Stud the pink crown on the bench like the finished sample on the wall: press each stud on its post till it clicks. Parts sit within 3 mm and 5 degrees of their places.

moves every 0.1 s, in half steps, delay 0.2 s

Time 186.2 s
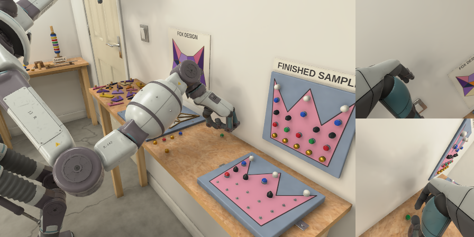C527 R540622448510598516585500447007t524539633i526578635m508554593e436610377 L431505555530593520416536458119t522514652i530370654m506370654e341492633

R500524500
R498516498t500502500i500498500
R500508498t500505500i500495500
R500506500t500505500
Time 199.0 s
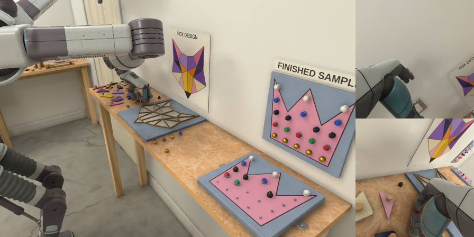C527 R452629538500600500589500455000t524543632i527573635m508554590e476539456 L431505555530593520416536458119t522514652i530370654m506370654e341492633

R502472498t501508497i502491496m500500496e500476498
R507458488t500504499i501494498m500500496e500438492
R515452473t500503499i501495498m500500496e501428476
R528458449500498500500t501504499m500500496e505448442
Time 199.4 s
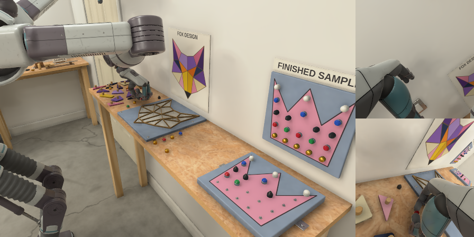C527 R453624537500600500589500455000t524543632i527573635m509554585e476532455 L431505555530593520416535458119t522514652i530370654m506370654e341492633

R541476426i501495497m500500496e510472407
R550488414498496502500t500506498i501494497m500500497e507480394
R552496410t500507497i501493496m500501498e503484390
R548504408498496500500t500508497i501492496m500502498e499492386
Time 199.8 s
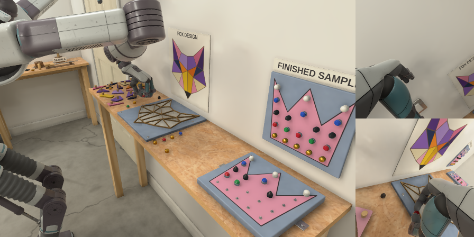C527 R461617523500600500590500457000t525543633i527573635m509554580e477524438 L431504555530593520416536458119t522514652i530370654m506370654e341492633

R552496412500496498500t501509496i502490495e491488386
R550498410500496500500t501510496e485488383
R550500408500496500500i502489494e479508377
R550502408500496500500
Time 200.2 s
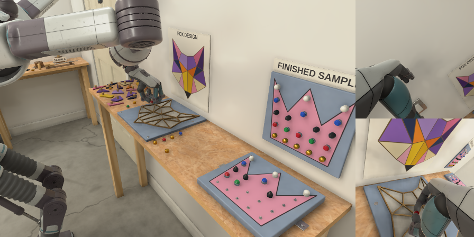C527 R472617503500600500591500460001t524543633i527573635m509556579e475522413 L431504555530593520416536458119t522514652i530370654m506370654e341492633

R550500408500496500500
R552498410e461504390
R550500410500496498500e455504396
R550498410500496498500e450508398
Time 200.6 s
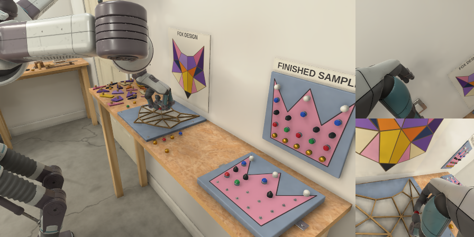C527 R483618483499600500593501462001t524543633i527573635m509556579e468524386 L431505555530593520416536458119t522514652i530370654m506370654e341492633

R550498410500496500500e444510400
R550500410500496500500e442512406
R550500408500496500500
R550500410500496498500
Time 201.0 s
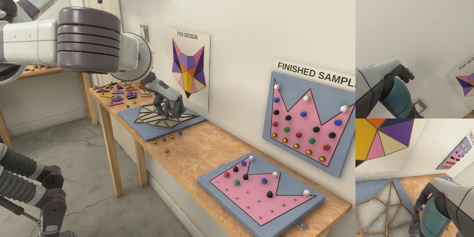C527 R494618463499600500594501465001t524543633i527573635m509556579e456526364 L431505555530593520416536458119t522514652i530370654m506370654e341492633

R550500410500496498500
R550498410
R550498408500498500500
R550500408500496500500
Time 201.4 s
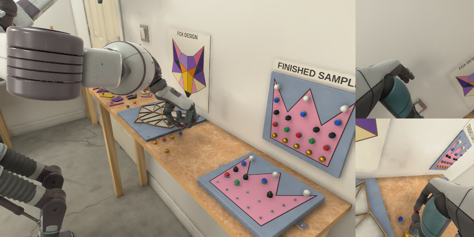C527 R505617443500600500595500468001t524543633i527573635m509556579e442532347 L431505555530593520416536458119t522514652i530370654m506370654e341492633

R550500410500496498500
R550500410500496498500
R550500410500496498500
R552498410500496498500
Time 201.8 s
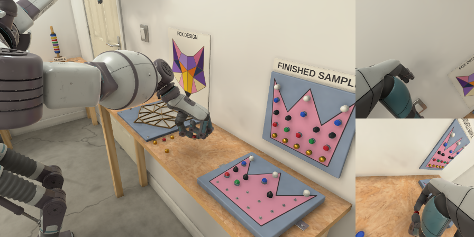C527 R516617423499600500596500471001t524543633i527573635m509556579e429536336 L431505555530593520416536458119t522514652i530370654m506370654e341492633

R550500410500496500500
R550500410500496500500
R550500408
R550498408500496498500
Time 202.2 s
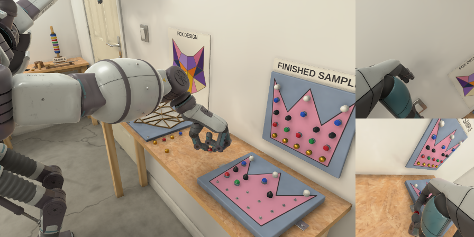C527 R527617403499600500597501474001t524543633i527573635m509556579e421539330 L431505555530593520416536458119t522514652i530370654m506370654e341492633

R550498410500496498500
R548500414500496498500e488508495
R545502422e494508498
R537506432500498500500e498504500
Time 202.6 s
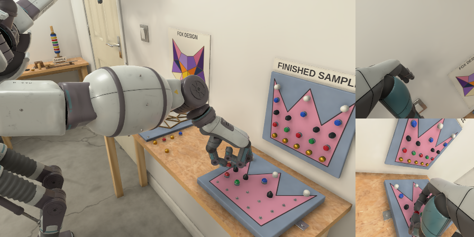C527 R538617384500600500597500477001t524543633i527573635m509556579e417540328 L431505555530593520416536458119t522514652i530370654m506370654e341492633

R530508447e502498502
R521514465498498498500e502498504
R511518479e502500504
R504512492t501507498i502492496e502502500
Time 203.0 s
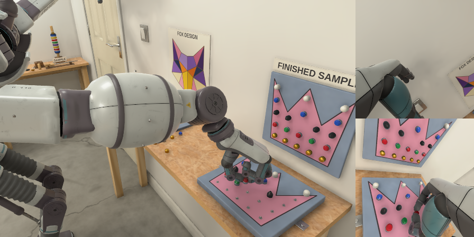C527 R545619371499600500598501479001t524543633i527573635m509556579e417540328 L431505555530593520416536458119t522514652i530370654m506370654e341492633

Rt500504499i501494497
hold
hold
R500504500
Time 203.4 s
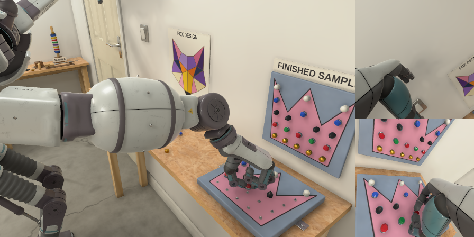C527 R546621370500600500598500479001t524543633i527573636m509556579e417541328 L431505555530593520416536458119t522514652i530370654m506370654e341492633

R500508500
R500510500
R500508500
R500508500
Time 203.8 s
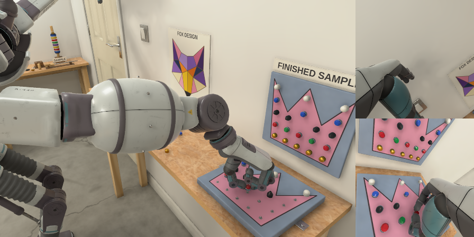C527 R546622370500600499598500479001t524543633i527573636m509556579e418541328 L431505555530593520416536458119t522514652i530370654m506370654e341492633

R500510500
R500508500
hold
Rt501505498
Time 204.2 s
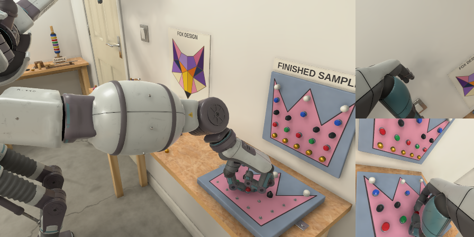C527 R546624370500600499598500479001t524543633i527572635m509556579e418541329 L431505555530593520416536458119t522514652i530370654m506370654e341492633

hold
Rt501504498i501495498
R498500500t500501499i500498499
R498498500t500499500i500501500
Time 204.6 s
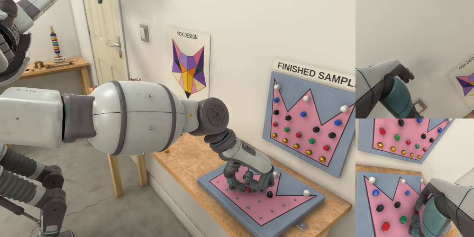C527 R546624370500600499598500479001t524543633i527573635m509556579e418541329 L431505555530593520416536458119t522514652i530370654m506370654e341492633

hold
Rt500499500i500501500
Rt500498500i500501500
Rt500496500i500503500
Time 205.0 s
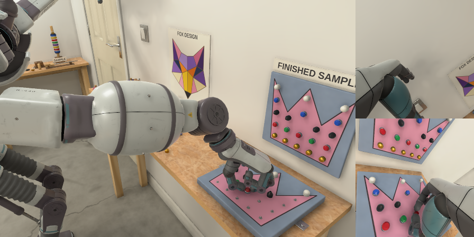C527 R545623370500600499598500479002t524542633i527574636m509556579e418541329 L431505555530593520416536458119t522514652i530370654m506370654e341492633

Ri500504499
R502496500i499503500m500499503
R502490500m500500507
R500486500t500503500i500498500m500498514
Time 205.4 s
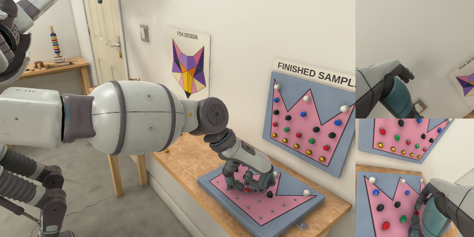C527 R545623370500600499598500479008t524539633i527578635m509556579e418541329 L431505555530593520416536458119t522514652i530370654m506370654e341492633

R500484498t500506500i501495500m500499511
R500484498
R500490498i500495500
R500496498t500502500i500495500
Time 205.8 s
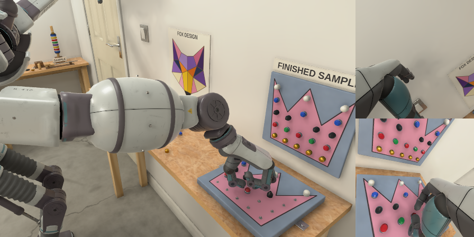C527 R546620370500600500598500479000t524543633i527574635m509554592e417541328 L431505555530593520416536458119t522514652i530370654m506370654e341492633

Rt500502500i500495500
Rt500503500i501495500
R500502500t500504500i501496500
R500506500t500504500
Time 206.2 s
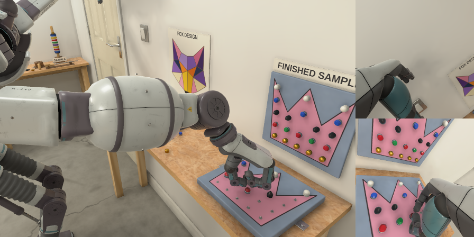C527 R546619370500600500598500479000t524546633i527568636m509554593e417541328 L431505555530593520416536458119t522514652i530370654m506370654e341492633

R500510500t500504500
R500516498t500501499i500498499
R500522498t500501499i500497499m500500498
R498528500i500497499m500500496
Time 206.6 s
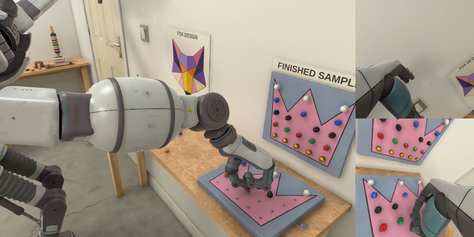C527 R546621370500600500598500479000t524549633i528566635m509554593e417541328 L431505555530593520416536458119t522514652i530370654m506370654e341492633

R498536500t501504498i501495498
R498542498500500502500t501507497i501493497m500500496
Ri501492498m500500496
Rm500500496
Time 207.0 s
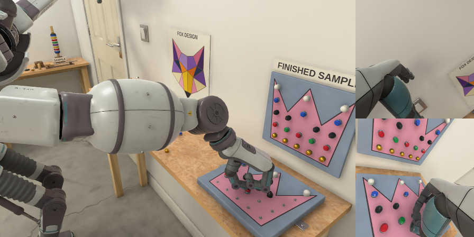C527 R546622370501600500598499479000t523549631i528565633m509554588e418540329 L430504555530593520416536458119t522514652i530370654m506370654e341492633

Rm500500496
Rm500500496
R498536496
R498520496m500500496
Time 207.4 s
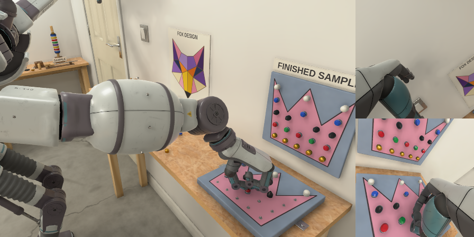C527 R546622370501600500598499479000t523549631i528564633m509555583e418541329 L430505556530593520416536458119t522514652i530370654m506370654e341492633

R496502500t502507499i501493499
R488482511t502503499i501498499m500500501
R475464529t501495501i499507501m500500507
R458464554500498500500t501490501i498513501m500498510
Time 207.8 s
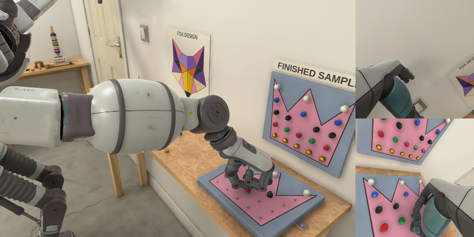C527 R545621371500600500598500479000t524549632i528564634m509555580e417541328 L432505555530593520416535458119t522514652i530370654m506370654e341492633

R447480574500496500500i498512501m500499509
R442496583m500501507
R442500585e496508498 Le502500500
R442502585500498502500
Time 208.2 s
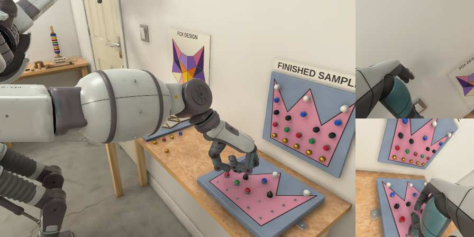C527 R534616385501600500598499481005t524540633i526577635m509553591e414541326 L431504555530593520416536458119t522514652i530370654m506370654e341492633

R436500595502496502500
R436502591500496500500
R440500585500496500500
R442500585
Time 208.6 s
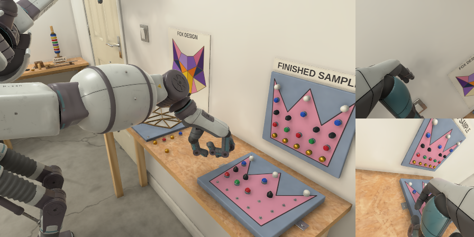C527 R521616404501600500598499483007t524539633i526578635m509555593e415541327 L431505555530593520416536458119t522514652i530370654m506370654e341492633

R442504585502498502500
R442502585502496502500
R440500585500496502500
R440500585
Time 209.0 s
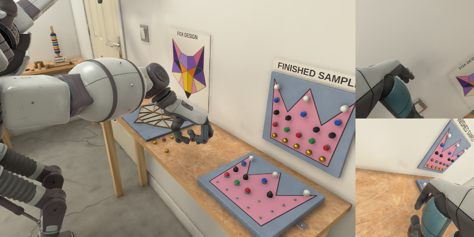C527 R508616423501600500599499485007t524539633i526578635m509555593e420539330 L431505555530593520416536458119t522514652i530370654m506370654e341492633

R442502585500496502500
R442502585e558480540
R442500585e564474549
R442498585500496500500e567476559
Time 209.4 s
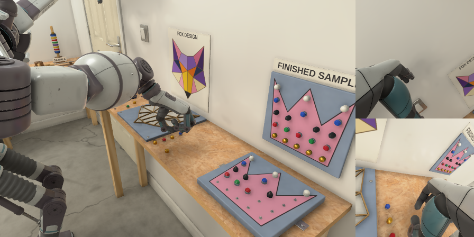C527 R495616441500600500599500487007t524539633i526578635m509555593e431537337 L431505555530593520416536458119t522514652i530370654m506370654e341492633

R440502585e567482561
R440500587500496502500e571480571
R440500587e574480583
R442500585500498502500e572482591
